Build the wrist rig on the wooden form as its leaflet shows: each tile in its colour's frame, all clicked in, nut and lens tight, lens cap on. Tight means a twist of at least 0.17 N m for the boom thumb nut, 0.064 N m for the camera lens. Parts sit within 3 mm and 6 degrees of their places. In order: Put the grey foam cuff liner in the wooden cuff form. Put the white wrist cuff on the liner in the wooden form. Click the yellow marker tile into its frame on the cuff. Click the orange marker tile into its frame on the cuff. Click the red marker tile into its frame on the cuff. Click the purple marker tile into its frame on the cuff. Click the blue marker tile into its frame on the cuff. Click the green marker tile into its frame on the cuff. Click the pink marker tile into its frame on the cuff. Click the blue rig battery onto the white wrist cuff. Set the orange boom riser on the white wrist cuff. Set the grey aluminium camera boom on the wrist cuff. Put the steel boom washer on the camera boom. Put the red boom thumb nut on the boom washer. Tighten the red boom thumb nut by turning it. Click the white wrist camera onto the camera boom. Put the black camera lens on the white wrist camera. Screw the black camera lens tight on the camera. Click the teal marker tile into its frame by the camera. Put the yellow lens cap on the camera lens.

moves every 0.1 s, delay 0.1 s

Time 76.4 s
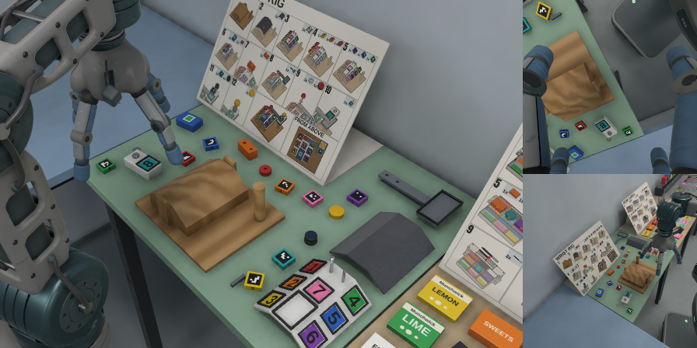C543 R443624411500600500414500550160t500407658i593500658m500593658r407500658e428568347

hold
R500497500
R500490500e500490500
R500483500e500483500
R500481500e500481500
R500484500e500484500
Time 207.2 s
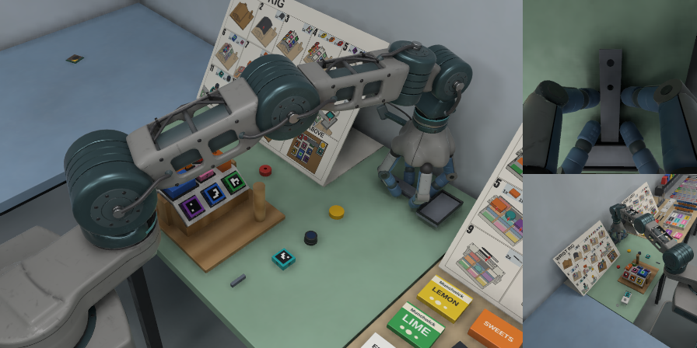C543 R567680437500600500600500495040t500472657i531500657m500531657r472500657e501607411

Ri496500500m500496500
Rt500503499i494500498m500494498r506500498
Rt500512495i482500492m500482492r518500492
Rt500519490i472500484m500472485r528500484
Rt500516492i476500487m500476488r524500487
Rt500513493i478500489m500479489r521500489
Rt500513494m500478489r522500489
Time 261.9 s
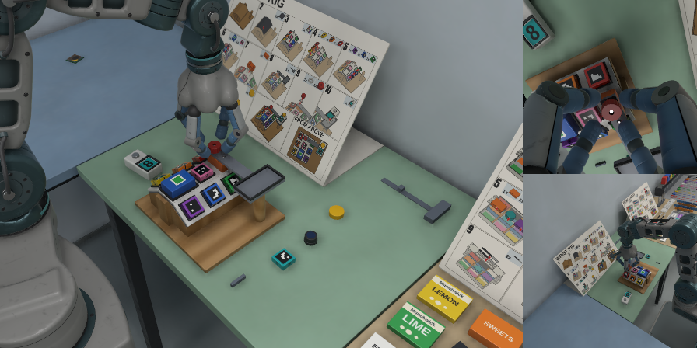C543 R472655445501600500593499463037t500472658i528500657m500528657r472500658e417563407

R500500500499443500500
R500500500499443500500
R500500500500443500500
R500500499500444500500
R500500499499444500500
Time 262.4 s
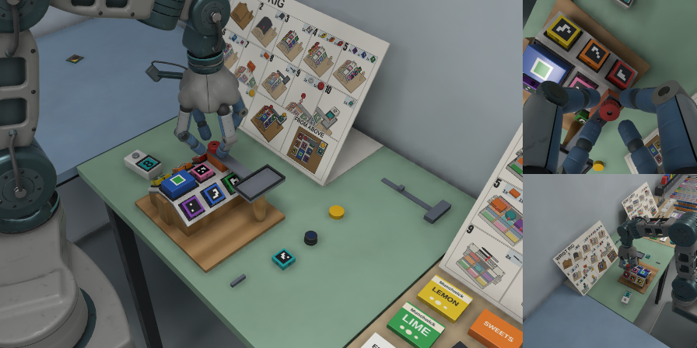C543 R473655445500600500577500564037t500472658i528500657m500528657r472500658e418562406

R500500500499443500500e500502501
R500500501500443500500
R499499500500443500500
R501500499499443500500
R501500500499443500500
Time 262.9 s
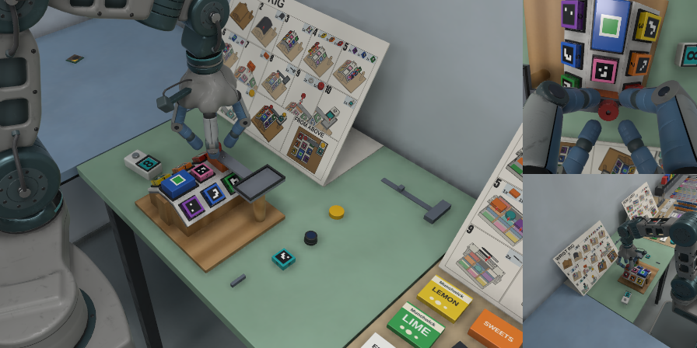C543 R472654445501600500481500598037t500472658i528500657m500528657r472500658e418562406

R500500500499444500500
R500500500500444500500
R500500500500443500500e499500501
R500500500500444500500
R499501500500450500500
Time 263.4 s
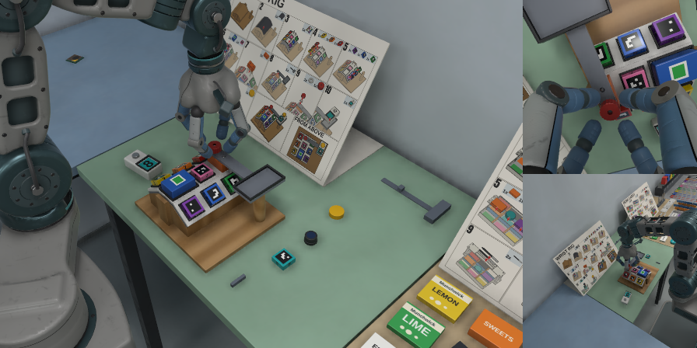C543 R473655445500600500405500531037t500472658i528500657m500528657r472500658e419562405

R501503500500460500500
R501502500500477500500
R499501500500492500500
hold
hold
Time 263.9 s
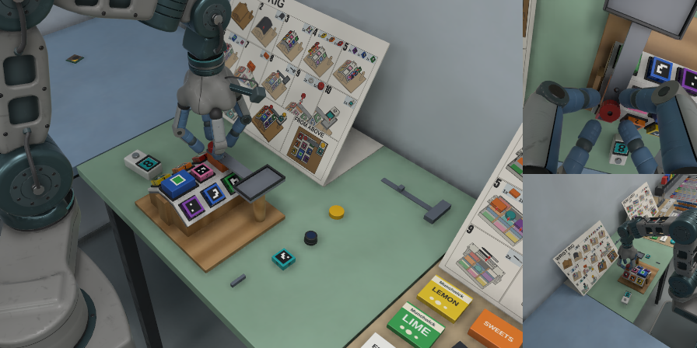C543 R473655445500600500404500472037t500472658i528500657m500528657r472500658e420561405

R501500499t500506500i495500501m500495501r507500500
R501500499499500500500t500513500i489500501m500489501r513500500
Ri489500500m500488500
Rt500506499i494500499m500494499r506500499
R500500500t500505497i495500497m500494497r507500496
R500500500500503500500t500512493i485500492m500483491r518500490
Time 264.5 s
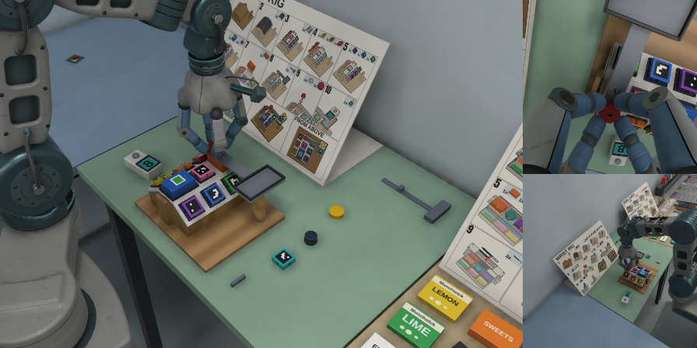C543 R473655445500600499404500472021t500480659i520500658m500521659r479500659e420562405

R500500500500516500500t500514493i482500491m500480490r521500489
R500499499500531499500t500515493i480500489m500478488r522500488
R500499500500544499500t500516492i478500488m500477487r524500487
R500499500501552500500t500517491i476500486m500474485r527500485
R500500500501554500500t500519490i473500484m500472483r529500483
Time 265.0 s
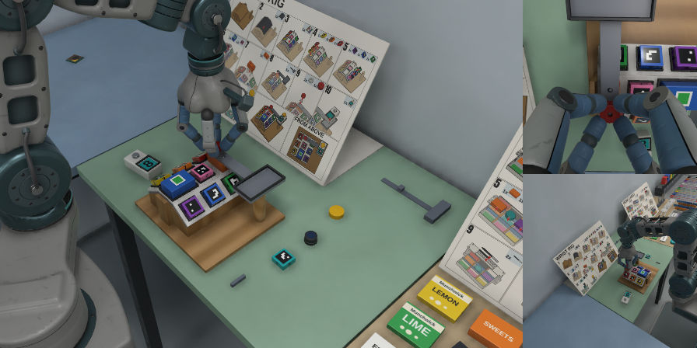C543 R473655445501600499401501514019t500482657i519500657m500519658r481500658e419562406

R501499500500554500500t500520489i472500483m500470482r530500482
R500499500500555500500r530500481
R500500500500555500500
R500500500500555500500
R500499500500555500500
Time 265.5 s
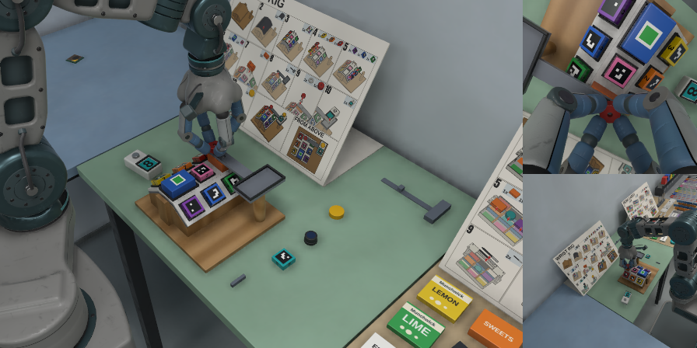C543 R473656445500600500451500587018t500482657i519500657m500519658r481500658e419562406

R500499500500555500500
R500499500500555499500e496503502
R500499500500555499500
R499499500501555500500
R501500499501555500500
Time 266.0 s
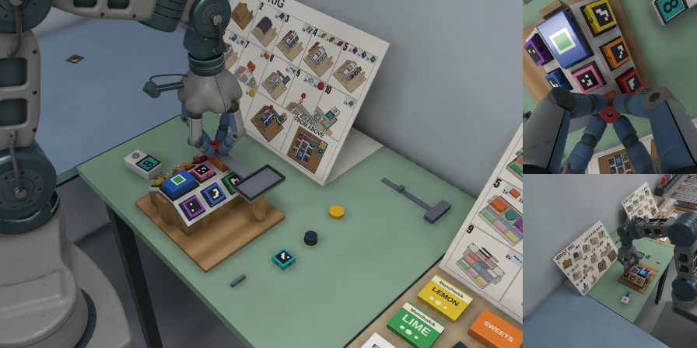C543 R473656445501600499558500582018t500482657i518500657m500519658r481500658e418563407

R501500499500554500500
R500499500500554500500
R500499500501555500500
R500499500501555500500
R499499500500555500500
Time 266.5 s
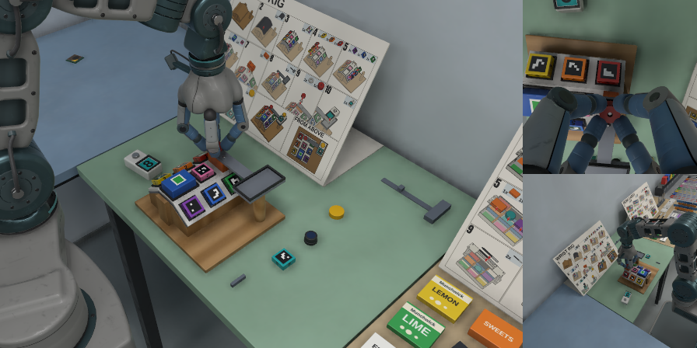C543 R473656445500600500600500493018t500482657i518500657m500519658r481500658e418563407

R500500500500555500500
R500500500500554499500t500515492i480500489m499477487r523500487
R500499500500549499500i479500489
R500499500500540500500t500517491i476500486m499474484r526500484
R500500499501524500500t500518490i473500484m499470481r529500482
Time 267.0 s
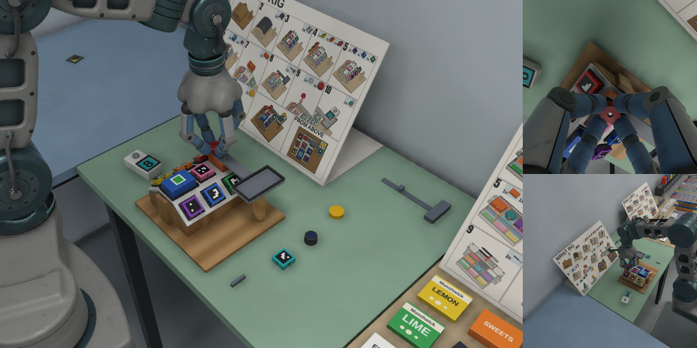C543 R473656445501600499550499413019t500482657i519500657m500520658r481500658e418563407

Rt500519490i472500483m499469481r530500482
hold
hold
R500500500500496500500t500510495i485500492m500484491r516500492
R500500500500492500500t500499500i501500500m500500499r499500500
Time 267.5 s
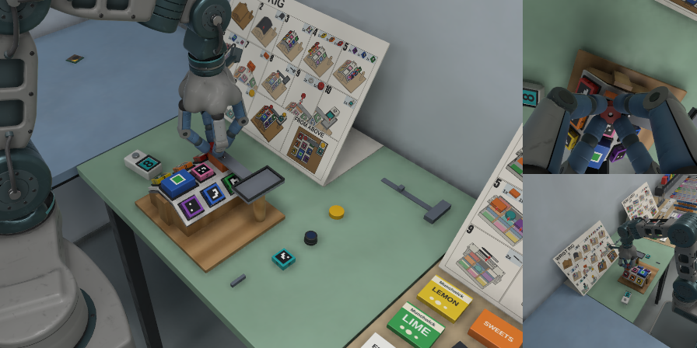C543 R473656445501600500531500405018t500482657i519500657m500519658r482500657e418563407

R500500500500494500500t500498500i502500500m500502500r498500500
R499498500t500496500i504500500m500504500r496500500
R497490501500498500500t500490500i510500500m500510500r490500500
R491482503500494500500t500477499i522500499m500521499r477500499
R475486509500482500500t500476501i525500500m500525500r474500500
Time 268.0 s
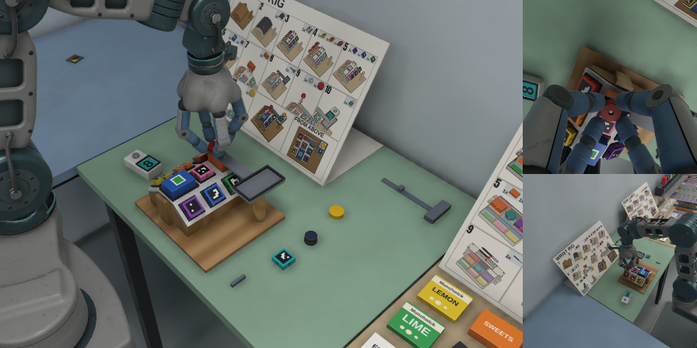C543 R472654445501600500540500408028t500477657i524500657m500524658r477500658e417563406

R458494516499470501500t500482501m500518500e475500496
R450499519499464500500t500491500r490500500
R448501519500463500500
R450505519500461501500i501500500
R453512518499460501500
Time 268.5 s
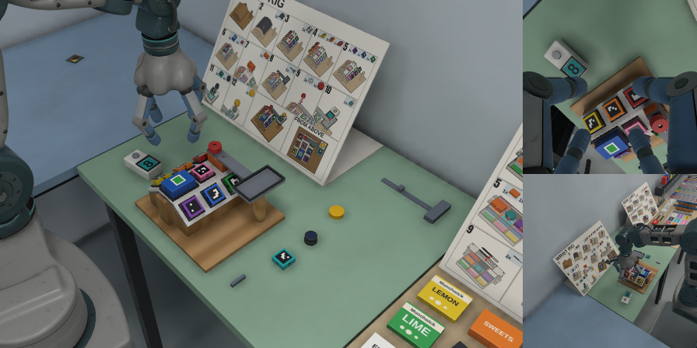C543 R451650453501600500581499441077t500452657i548500657m500548658r452500658e405562403

R462526514500460501500
R474537509500463501500
R487536505500474500500
R494529502500486500500
R498516500
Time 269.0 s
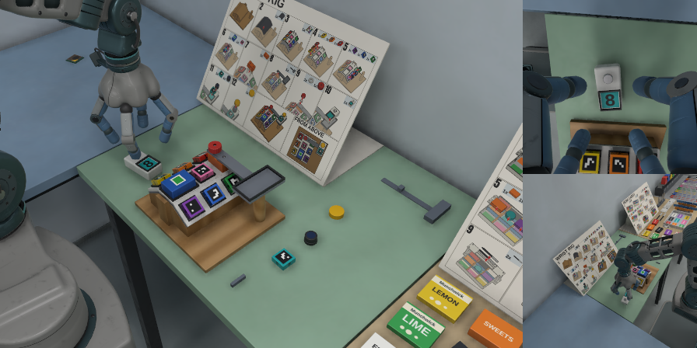C543 R434664460501600499600499504078t500451657i548500657m500548658r451500658e401563407

R500505500501499500500
hold
hold
R500508500500500501500
R499516500501499501500
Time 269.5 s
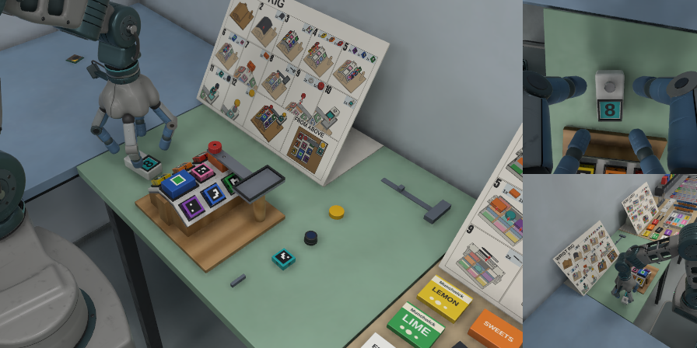C543 R433668460501600500600499509078t500451657i548500657m500548658r451500658e402564408

R500518500
R500515500
R500513500500500500500
R500512500
R500507500
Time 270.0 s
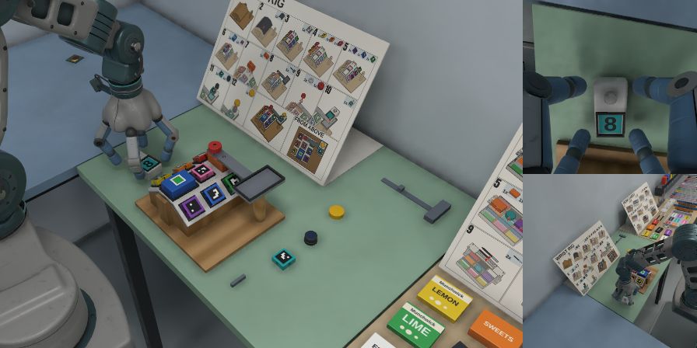C543 R433676460500600500600500510078t500451657i548500657m500548658r451500658e405565412

hold
hold
Rt500505500i494500500m500494500r506500500
Rt500511500i488500500m500488500r512500500
Rt500511500r512500500
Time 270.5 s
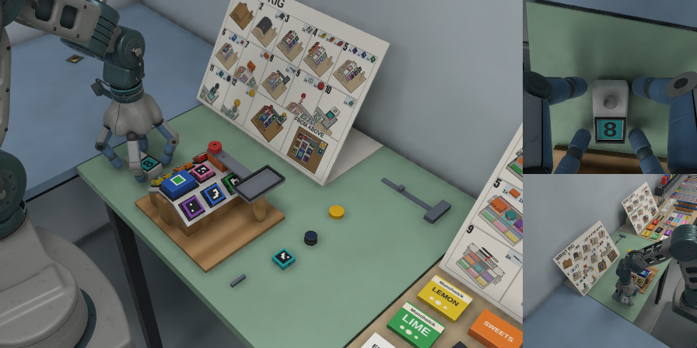C543 R433679460500600500600500510073t500454657i546500658m500545658r454500658e406566413

Rt500503500i495500499m500494499r506500499
Rt500508497i485500495m500485494r515500494
Rt500517493i472500488m500471487r528500487
Rt500522491i466500484m500466484r535500484
Ri468500485r533500485
hold
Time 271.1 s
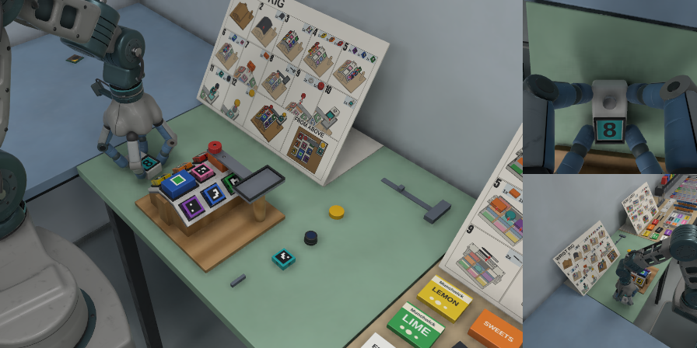C543 R433679460500600500600500510056t500462656i537500656m500537657r463500656e406566413

hold
R501489499t500519493
R501476499500503500500
R504462497500512500500
R509453495500521500500
R515450491499528500500
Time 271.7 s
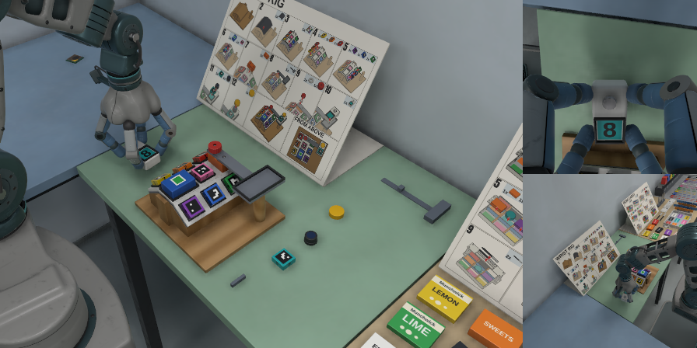C543 R434669460500600500600500502056t500462656i537500656m500537657r463500656e403564408

R521452487499533500500
R531463481500535500500
R540474476500536500500
R546486472499535501500
R548495471499532501500
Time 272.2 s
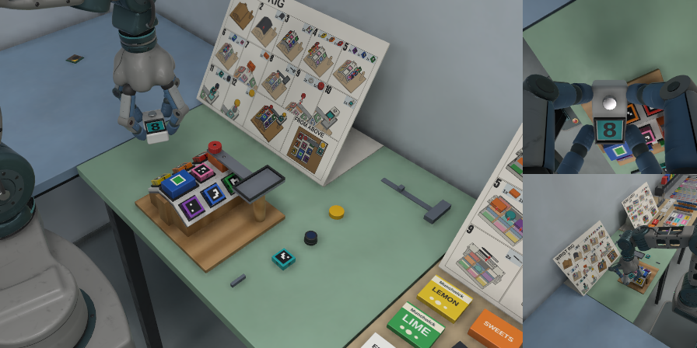C543 R447647451501600501584500446056t500462656i537500656m500537657r463500656e401561399

R548499470499531500500
R548500470500530500500
R548500470500530499500
R548500471500530499500
R547500471500530500500
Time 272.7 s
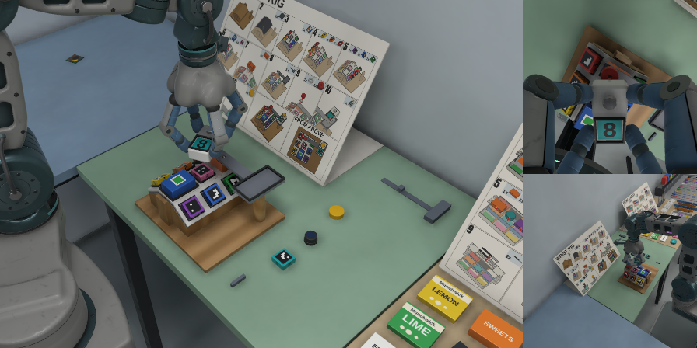C543 R473646435500600500539500408056t500462656i537500656m500537657r463500656e413561401

R545501472500528500500e530506504
R535507478499521499500
R520512487499513499500
R510508494500507499500
R503503498
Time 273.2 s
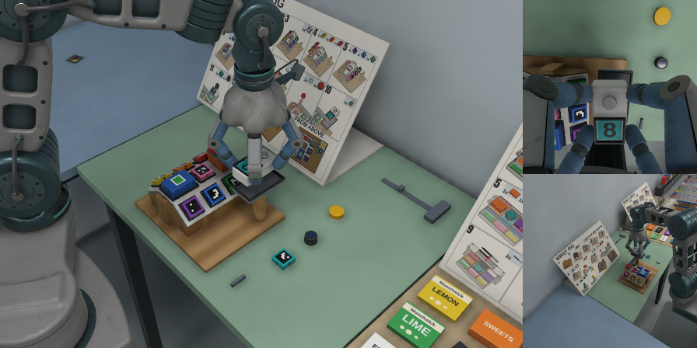C543 R492648423500600500498500400056t500462656i537500656m500537657r463500656e427563402

hold
hold
R499505500
R498510500
R498511500
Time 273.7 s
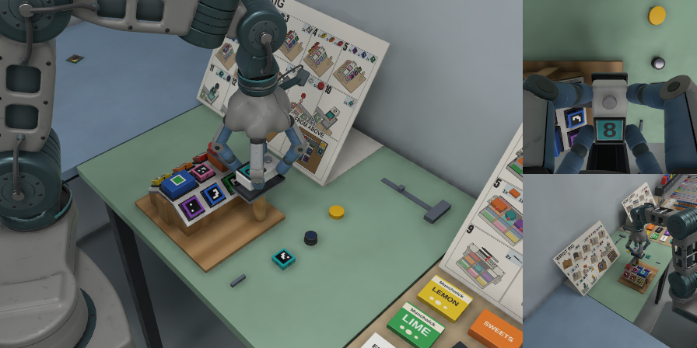C543 R494651422500600500494500400056t500462656i537500656m500537657r463500656e427563402

R499509500500500501500
R500507500
R500508500
R499506500
R499506500
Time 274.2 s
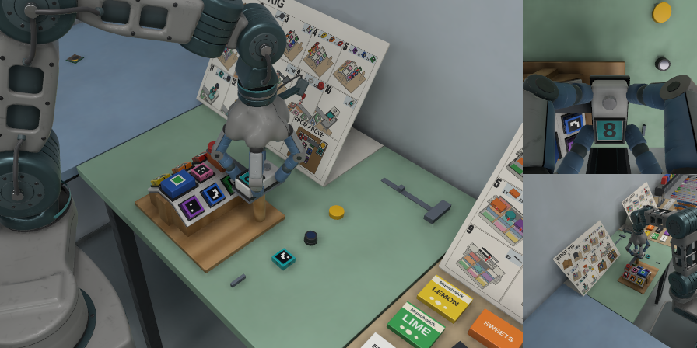C543 R493654422500600500494500400055t500462656i537500656m500537656r463500656e429564403

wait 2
R499503500t500510497i484500494m500483494r517500494
R499500500t500499500i499500500m500499500r499500500
R499499500t500498500i502500500m500502500r498500500
R499498500t500496500i504500500m500504500r496500500
R499490500t500496500i504500500m500504500r496500500
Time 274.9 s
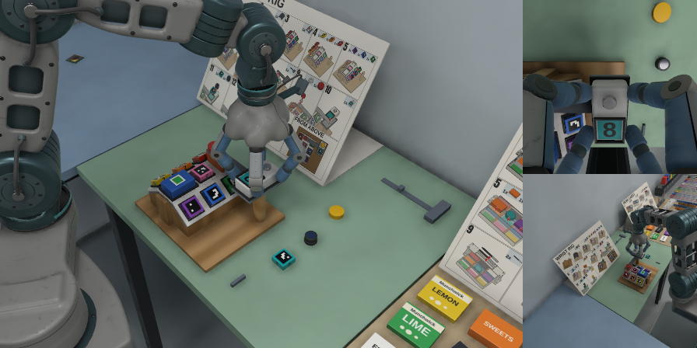C543 R493654422500600500494500400059t500460656i539500656m500539657r461500657e428564403

R503481499500498500500
R517481493500489500500t500499500
R532488487500480500500t500499500i503500500m500503500r498500500
R542495483500474500500t500498501i503500500m500503500r497500500
R545498482500470500500i503500501m500503501r497500501
